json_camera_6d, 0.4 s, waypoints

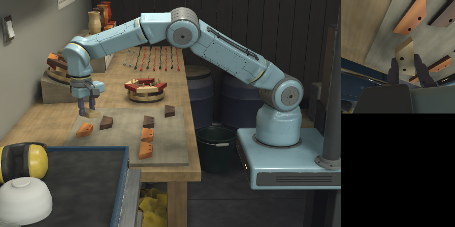R -280 -5 1459, 1 94 33, 67 -25 70, 30. Camera 603, 0 -94 -34
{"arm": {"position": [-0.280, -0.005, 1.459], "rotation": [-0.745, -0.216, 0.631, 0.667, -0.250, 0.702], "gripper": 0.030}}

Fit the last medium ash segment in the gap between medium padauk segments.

{"arm": {"position": [-0.226, -0.061, 1.581], "rotation": [-0.704, -0.233, 0.671, 0.710, -0.240, 0.662], "gripper": 0.001}}
